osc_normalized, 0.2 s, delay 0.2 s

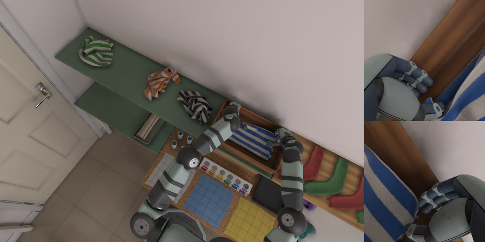R 718 -117 472, 7 2 -100, 98 19 7, 27, tips 13 20 105, 17 59 105, 4 59 105, -11 59 102. L 720 129 469, 5 0 -100, -100 -3 -5, 27, tips 13 -20 104, 17 -59 105, 3 -59 105, -11 -59 102. Base. Camera 130 147 1431, 39 17 -91, 52 -85 6

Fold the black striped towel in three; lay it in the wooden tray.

[-0.010, -0.003, 0.139, 0.001, 0.002, 0.050, 0.34, 0.000, 0.000, 0.000, 0.000, 0.000, 0.000, 0.000, 0.000, 0.000, 0.000, 0.000, 0.000, -0.012, 0.001, 0.139, -0.001, 0.003, -0.064, 0.34, 0.000, 0.000, 0.000, 0.000, 0.000, 0.000, 0.000, 0.000, 0.000, 0.000, 0.000, 0.000, 0.000, 0.000, 0.000]
